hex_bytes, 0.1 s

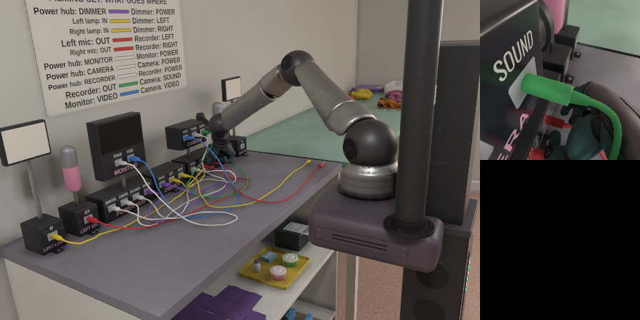R -126 482 1509, -46 86 21, 55 9 83, 16, tips 20 25 107, 17 67 108, 6 44 73, -10 41 64, -22 40 59. Base. Camera 519, -1 30 95, 100 5 0

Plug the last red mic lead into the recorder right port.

7B08046FA7DE8027DAD737F581D7FF800800800800800800800800800800800800800800800
